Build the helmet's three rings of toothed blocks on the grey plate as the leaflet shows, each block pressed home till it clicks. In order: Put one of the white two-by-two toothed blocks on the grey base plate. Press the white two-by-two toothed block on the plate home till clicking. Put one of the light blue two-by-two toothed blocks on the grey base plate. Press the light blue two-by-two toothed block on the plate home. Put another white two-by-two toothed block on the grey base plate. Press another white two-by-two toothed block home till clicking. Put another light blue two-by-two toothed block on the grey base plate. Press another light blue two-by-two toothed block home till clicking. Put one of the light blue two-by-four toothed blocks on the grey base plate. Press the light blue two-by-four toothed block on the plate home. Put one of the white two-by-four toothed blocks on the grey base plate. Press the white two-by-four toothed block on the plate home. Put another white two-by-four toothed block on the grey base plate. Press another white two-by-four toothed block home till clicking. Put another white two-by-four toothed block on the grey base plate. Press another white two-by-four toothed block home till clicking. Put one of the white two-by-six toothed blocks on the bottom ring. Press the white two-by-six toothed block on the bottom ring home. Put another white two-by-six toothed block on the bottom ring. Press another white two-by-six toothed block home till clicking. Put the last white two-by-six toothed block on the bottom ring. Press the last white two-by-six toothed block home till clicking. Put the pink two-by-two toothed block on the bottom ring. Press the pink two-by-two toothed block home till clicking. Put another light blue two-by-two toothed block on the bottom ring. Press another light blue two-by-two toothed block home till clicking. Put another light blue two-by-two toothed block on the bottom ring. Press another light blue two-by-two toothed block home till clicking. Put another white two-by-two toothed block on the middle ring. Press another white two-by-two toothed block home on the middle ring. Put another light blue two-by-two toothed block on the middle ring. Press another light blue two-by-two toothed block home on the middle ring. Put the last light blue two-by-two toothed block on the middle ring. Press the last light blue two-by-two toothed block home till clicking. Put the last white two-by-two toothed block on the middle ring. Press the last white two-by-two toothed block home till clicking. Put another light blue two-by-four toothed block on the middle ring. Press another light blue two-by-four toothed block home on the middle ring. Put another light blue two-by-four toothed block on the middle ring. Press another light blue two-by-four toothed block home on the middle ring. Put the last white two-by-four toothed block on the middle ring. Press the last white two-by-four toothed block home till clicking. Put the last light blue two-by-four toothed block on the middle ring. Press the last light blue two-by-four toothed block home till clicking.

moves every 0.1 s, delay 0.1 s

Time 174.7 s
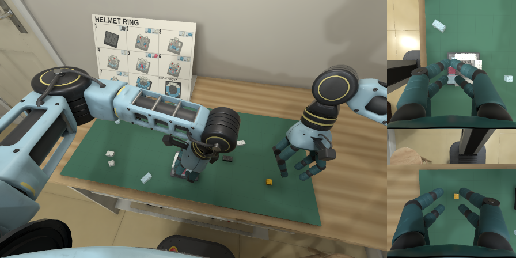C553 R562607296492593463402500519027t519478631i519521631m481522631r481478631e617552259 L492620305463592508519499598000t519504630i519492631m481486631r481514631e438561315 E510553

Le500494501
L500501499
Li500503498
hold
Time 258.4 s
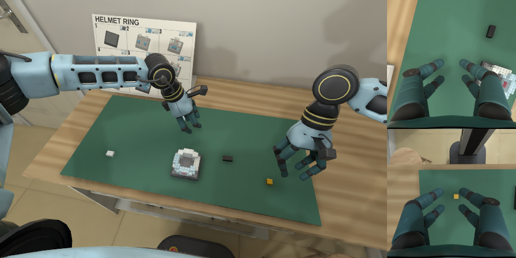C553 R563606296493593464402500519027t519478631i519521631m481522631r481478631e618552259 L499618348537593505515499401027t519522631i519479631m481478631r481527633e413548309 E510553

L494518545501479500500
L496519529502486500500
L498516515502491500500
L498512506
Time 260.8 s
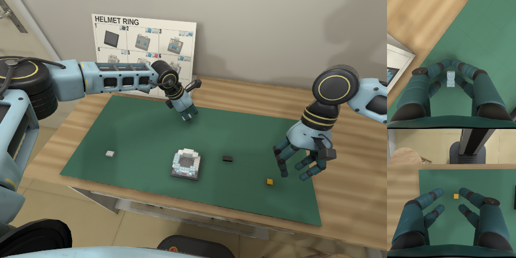C553 R562606296492593463402500519027t519478631i519521631m481522631r481478631e617552259 L497631367534593517544500410000t519506631i519492631m481484631r481513630e421554312 E510553

L499499499t500496498i500508497m500509497r500491497
L499496499t500499500i500503499m500504499r500496499
L499492498
L500485495500499500500t500499500i500503499
L501479489500496500500t500499499
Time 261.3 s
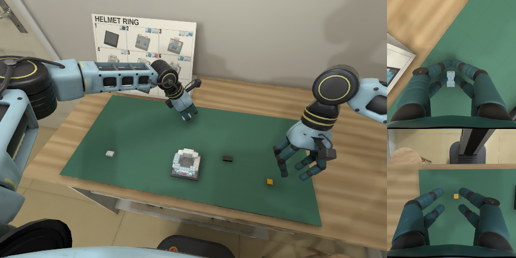C553 R562606296492593463402500519027t519478631i519521631m481522631r481478631e617552259 L497630367534593517544500410000t519506631i519493630m481485631r481513631e421554312 E510553

L503474474500487499500
L506471457501478498500
L508472438502469497500
L510474425503463497500t500498500
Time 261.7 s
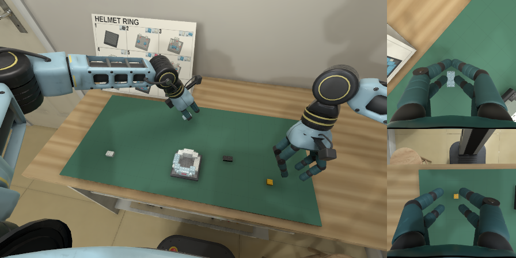C553 R562606296492593463402500519027t519478631i519521631m481522631r481478631e617552259 L497623360532592521555500416000t519507630i519493630m481485631r481513631e417548311 E510553

L511479417503459497500
L511484416504458497500
L510491423504461497500t500498499e535493511
L509498434504467498500
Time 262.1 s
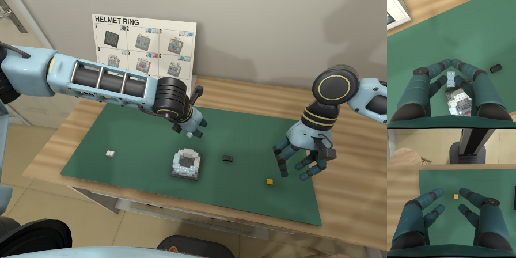C553 R563606296492593463402500519027t519478631i519521631m481522631r481478631e618552259 L501615335522590537586500448000t519506631i519493630m481485631r481513631e416541310 E510553

L506506452502476499500t500498499
L504511468501485500500
L501511483500492500500
L500509492
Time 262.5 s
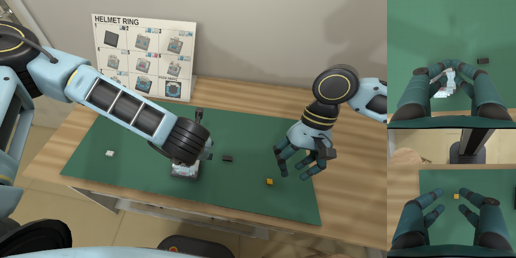C553 R562606297492593463402500519027t519478631i519521631m481522631r481478631e617552259 L502615317511588546598500478000t519506631i519493630m481485631r481513631e428541314 E510553

hold
hold
hold
hold
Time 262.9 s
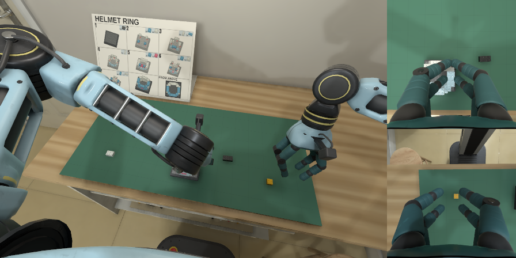C553 R562606296492593463402500519027t519478631i519521631m481522631r481478631e617552259 L503618315509588546598500481000t519506631i519493630m481485631r481513631e430543314 E510553

L499501499
L499503500500500499500
L499504500
L499504499
L499503498
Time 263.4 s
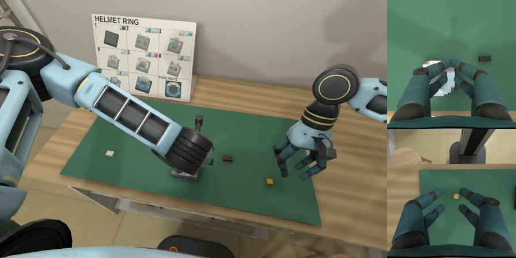C553 R562606296492593463402500519027t519478631i519521631m481522631r481478631e617552259 L503619315510588546598499481000t519506631i519493630m481485631r481513631e430543314 E510553

L499502498499500500500
L499501499496500501500
L500502500493500501500
L500503501492500501500
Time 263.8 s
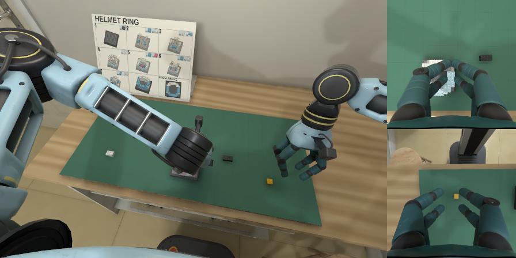C553 R562606296492593463402500519027t519478631i519521631m481522631r481478631e617552259 L503620315509590544598499481000t519506631i519493630m481485631r481513631e430544314 E510553

L500504502493500501500
L499504501
L499504500
L499503499499500500500
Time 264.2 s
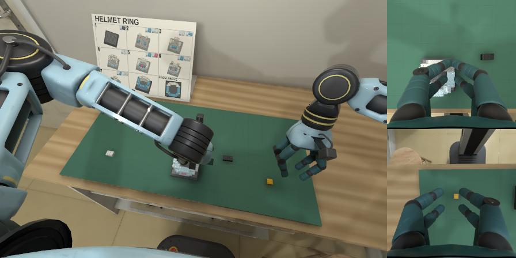C553 R562606296492593463402500519027t519478631i519521631m481522631r481478631e617552259 L503621315508593537598499481000t519506631i519493630m481485631r481513631e429545314 E510553

hold
hold
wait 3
L500501499
hold
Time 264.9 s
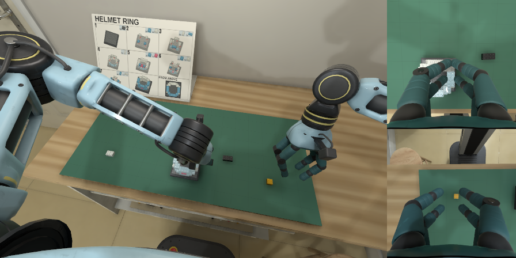C553 R562606296492593463402500519027t519478631i519521631m481522631r481478631e617552259 L503622315508593536598499481000t519506631i519493630m481485631r481513631e429545314 E510553

hold
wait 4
Lt500499500i500502499m500504499r500496499
Lt500506500i500495500m500500499r500501500
Lt500513500i500488500m500495500r500507500
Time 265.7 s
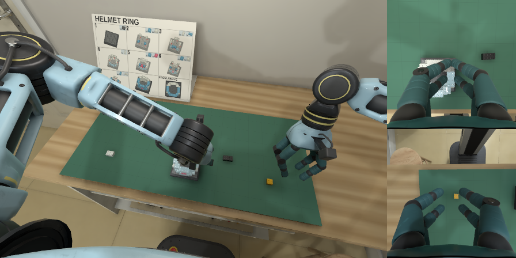C553 R562606296492593463402500519027t519478631i519521631m481522631r481478631e617552259 L503622315508593536598499481000t519507631i519493631m481485631r481513631e429545314 E510553

Lt500514500i500486500m500494500r500509500
Lm500494500
Lm500497500
hold
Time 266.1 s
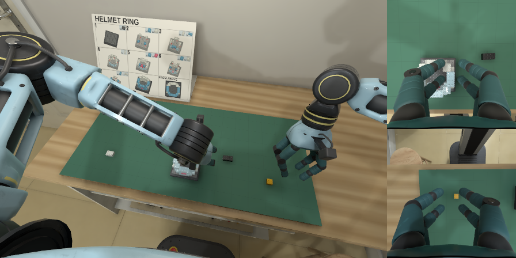C553 R562606296492593463402500519027t519478631i519521631m481522631r481478631e617552259 L503622315508593536598499481025t519521631i519480631m481479631r481521631e429545314 E510553

hold
L499498499
L499496499
L500492499
L502489499
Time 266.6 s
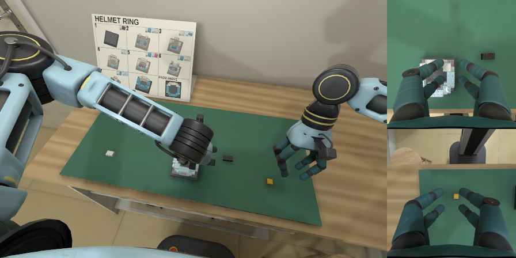C553 R562606296492593463402500519027t519478631i519521631m481522631r481478631e617552259 L503621315508593536598499481027t519522631i519479631m481478631r481522631e429545314 E510553

L506489498
L512492496501500501500
L515496496
L513500496
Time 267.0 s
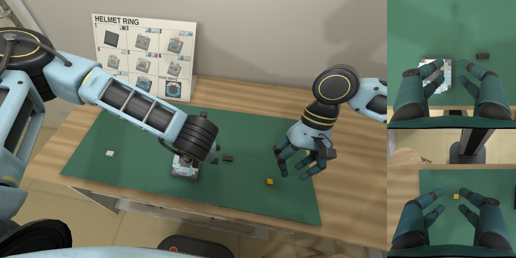C553 R562606296492593463402500519027t519478631i519521631m481522631r481478631e617552259 L505618315508593537598500481027t519522631i519479631m481478631r481522631e430544314 E510553

L508504497
L503506498
L499510500
L497514501
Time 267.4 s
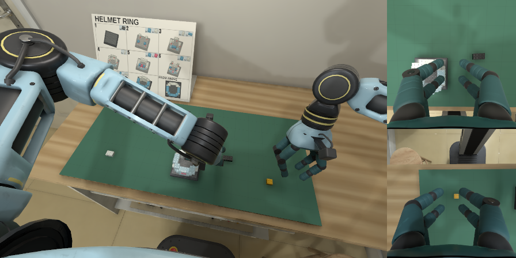C553 R562606296492593463402500519027t519478631i519521631m481522631r481478631e617552259 L508620314507593537598500481027t519522631i519479631m481478631r481522631e435544315 E510553

L497515501
L498515501
Lm500497503
Lm500496505
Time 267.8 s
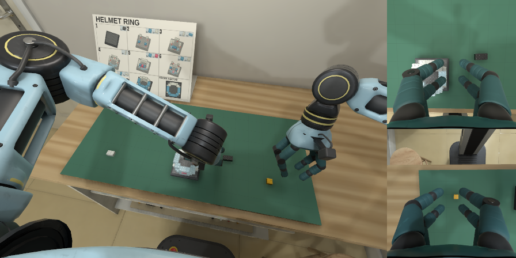C553 R563606297492593464402500519027t519478631i519521631m481522631r481478631e618552260 L508621315506593537598501480027t519522631i519479631m481482627r481522631e435546316 E510553

Lm500494506
Lm500494507
L500510500t500507500i500493500m500485507r500507500
L500503500t500517500i500483500m500472505r500517500
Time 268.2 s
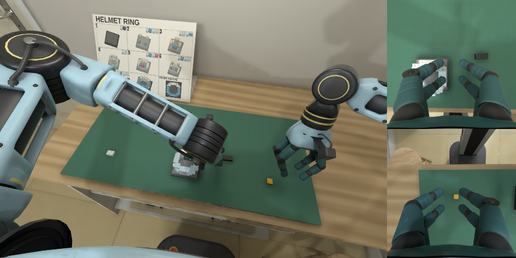C553 R563606297492593464402500519027t519478631i519521631m481522631r481478631e618552260 L508621315505593537598502480027t519522631i519478631m481481628r481522631e436546316 E510553

L498494501m500468504e494494499
L489482504i500489500m500465503
L476470509m500466500
L460463514m500492499
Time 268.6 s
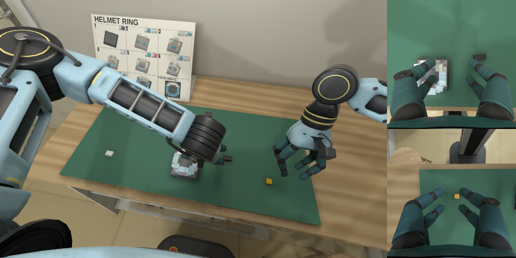C553 R562607297492593463402499519027t519478631i519521631m481522631r481478631e617552259 L506618315506593536598501481059t519538631i519463631m481455633r481538631e433544315 E510553

L448464518m500509499
L439469522m500514499
L435474524
L433478526
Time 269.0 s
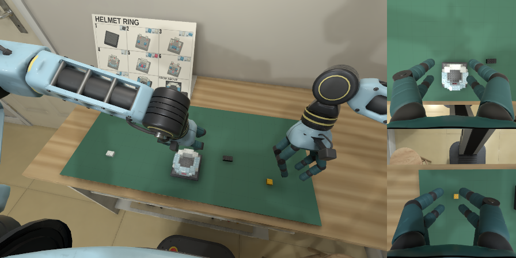C553 R562606296492593464402499519027t519478631i519521631m481522631r481478631e617552259 L490606322508593537598499480060t519538631i519462631m481458631r481539631e414538309 E510553

L433480526
L432483526e446508449
L433487525
L438492523
